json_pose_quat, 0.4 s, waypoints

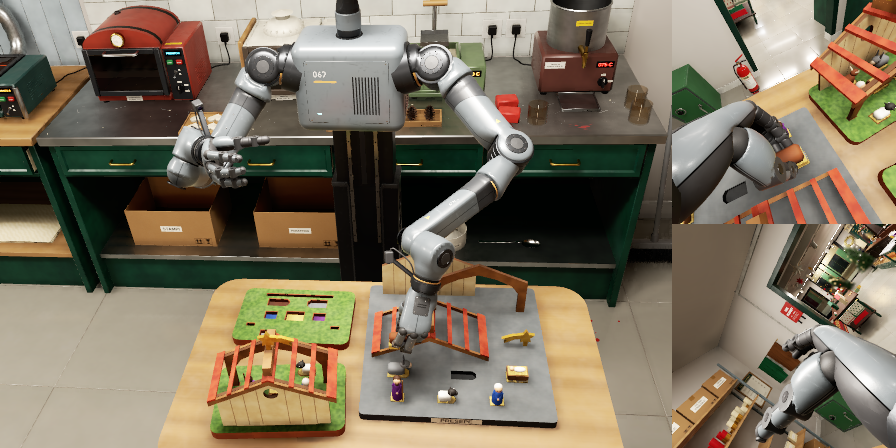R 614 -105 603, 12 98 17, 98 -15 13, 96, tips 17 -13 122, 29 106 123, 6 107 125, -18 107 121. L 626 174 136, -22 -30 -93, -97 -4 25, 18, tips 17 -29 123, 25 -63 124, 6 -64 125, -14 -42 56. Base. Camera 1660 284 1251, -78 -18 -60, -17 98 -7
{"right": {"position": [0.614, -0.105, 0.603], "rotation": [0.467, -0.455, -0.456, -0.605], "gripper": 0.096, "thumb": [0.017, -0.013, 0.122], "index": [0.029, 0.106, 0.123], "middle": [0.006, 0.107, 0.125], "ring": [-0.018, 0.107, 0.121]}, "left": {"position": [0.626, 0.174, 0.136], "rotation": [0.189, 0.722, -0.665, 0.020], "gripper": 0.018, "thumb": [0.017, -0.029, 0.123], "index": [0.025, -0.063, 0.124], "middle": [0.006, -0.064, 0.125], "ring": [-0.014, -0.042, 0.056]}, "base": [0.000, 0.000, 0.000]}

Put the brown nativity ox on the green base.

{"left": {"position": [0.580, 0.014, 0.135], "rotation": [0.172, 0.717, -0.675, 0.031], "gripper": 0.003, "thumb": [0.018, -0.040, 0.120], "index": [0.024, -0.057, 0.122], "middle": [0.006, -0.057, 0.122], "ring": [-0.013, -0.042, 0.056]}}
